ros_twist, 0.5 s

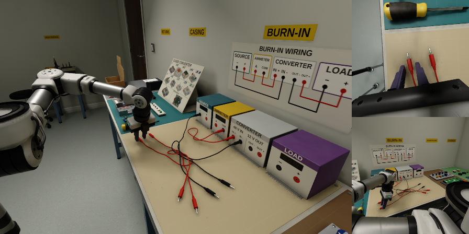R 646 115 24, 4 33 -94, 100 -9 1, 26. Base. Camera 307 -539 466, 58 69 -43, 76 -65 -2

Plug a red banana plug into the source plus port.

twist: {linear: {x: 0.001, y: 0.006, z: -0.015}, angular: {x: -0.02, y: 0.00, z: 0.00}}
gripper: {position: 0.000}
cmd_vel: {linear: {x: 0.000, y: 0.000}, angular: {z: 0.000}}
